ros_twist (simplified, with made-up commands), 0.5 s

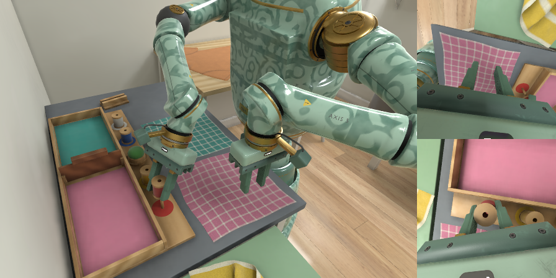R 534 200 77, 43 18 -89, 39 -92 1, 34. L 354 312 123, -2 0 -100, 100 1 -2, 33. Base. Camera 639 601 545, -40 -68 -61, -88 48 4

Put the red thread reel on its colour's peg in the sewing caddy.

right_twist: {linear: {x: -0.002, y: 0.005, z: -0.043}, angular: {x: 0.02, y: 0.02, z: 0.00}}
right_gripper: {position: 0.001}
left_twist: {linear: {x: 0.000, y: 0.000, z: 0.000}, angular: {x: 0.00, y: 0.00, z: 0.00}}
left_gripper: {position: 0.033}
cmd_vel: {linear: {x: 0.000, y: 0.000}, angular: {z: 0.000}}
